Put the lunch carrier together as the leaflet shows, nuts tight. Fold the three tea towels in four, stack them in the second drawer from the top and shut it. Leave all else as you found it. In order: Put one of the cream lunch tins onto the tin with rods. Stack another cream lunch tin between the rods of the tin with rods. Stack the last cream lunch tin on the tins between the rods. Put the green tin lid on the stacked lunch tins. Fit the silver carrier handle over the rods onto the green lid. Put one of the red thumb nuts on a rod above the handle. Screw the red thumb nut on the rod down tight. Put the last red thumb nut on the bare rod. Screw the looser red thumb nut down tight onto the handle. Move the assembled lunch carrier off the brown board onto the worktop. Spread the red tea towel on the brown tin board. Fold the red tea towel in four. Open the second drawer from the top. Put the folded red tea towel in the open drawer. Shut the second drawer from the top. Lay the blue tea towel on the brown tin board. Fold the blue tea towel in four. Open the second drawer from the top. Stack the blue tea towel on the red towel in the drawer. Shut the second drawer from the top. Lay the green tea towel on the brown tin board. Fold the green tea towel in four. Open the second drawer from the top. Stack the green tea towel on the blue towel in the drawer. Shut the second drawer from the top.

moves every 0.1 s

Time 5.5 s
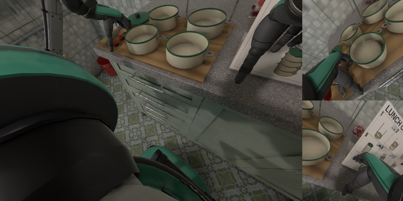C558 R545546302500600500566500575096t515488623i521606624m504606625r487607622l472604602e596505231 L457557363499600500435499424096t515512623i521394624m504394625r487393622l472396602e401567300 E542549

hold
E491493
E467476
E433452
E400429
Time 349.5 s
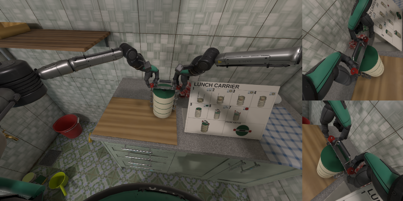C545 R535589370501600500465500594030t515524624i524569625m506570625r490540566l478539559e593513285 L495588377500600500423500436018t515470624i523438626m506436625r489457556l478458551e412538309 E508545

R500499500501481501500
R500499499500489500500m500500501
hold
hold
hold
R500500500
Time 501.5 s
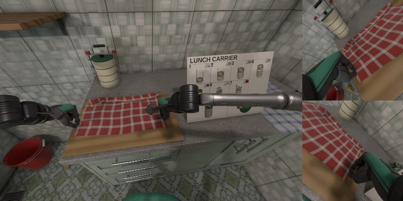C544 R511596329501600498469502595000t515537623i517555625m507543572r491540563l479539557e601536286 L415596321500600498496498400000t515463624i516445626m506457571r490460563l479461557e374503236 E500540

R499504500t500483501i498519501r499500503l500500503 L499504500t500516500i498482500m500500502
R500505501l500500502 L499506500m500500502r500500502l500500502
R500506501 L500507500m500500501
R499507501r500500501 L500507500i500499500r500500502
R499507501i499500500 L500506500l501500501
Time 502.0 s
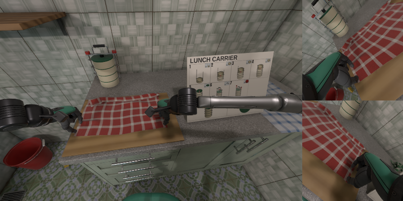C544 R511599329501600498469502595020t514523624i515572626m507543574r490540566l479539559e601538287 L414599321500600498496498400018t515477624i515430626m506457574r490460565l478461559e373506237 E500540

R499507501t501501500i500499499 L500506500
R499507501 L500507500t500499500
R499506500 L500507500
R500506500 L499506500
R500505500 L499505500
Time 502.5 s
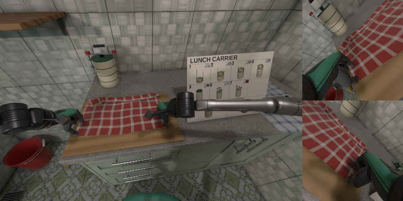C544 R510603330501600498469502595018t515523624i515570625m507543574r490540566l479539560e600539287 L414603321500600498496498400018t515476624i515430626m506457574r490460566l479461559e372510237 E500540

R500505500 L500505500
R500504500 L500504500
R501503500i500499500 L500504500
R501503500i500501500
R500503500t500504499i500496499r500500499 L500504499
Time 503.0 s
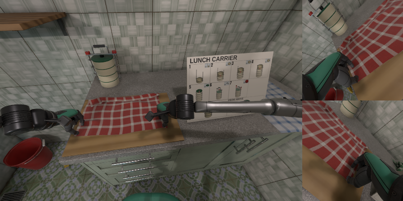C544 R510605330500600499469501595018t515523624i515570625m507543574r490540566l479539560e600540287 L414604321500600499496499400017t515476624i515431625m506457574r490460566l479461559e371512238 E500540

Rt500509498i500492498m500500497r500500497l500500497
Rt500511498i501489498l501500497 Li500499500
Rm500500497r500500497
Ri501494499m500500497r500500497l501501497 L500504498
Rt500502500i500498500m500500497
